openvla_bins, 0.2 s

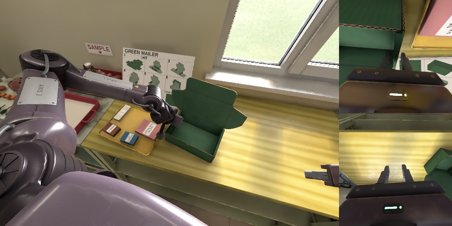R 427 182 392, 6 36 93, -99 -13 11, 35. L 31 37 703, 29 17 94, -86 -38 33, 30. Base. Head 30 49. Camera 1474, 0 -66 -75

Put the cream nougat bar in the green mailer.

128 128 128 128 128 128 81 119 107 107 125 127 127 134 128 128 128 128 128
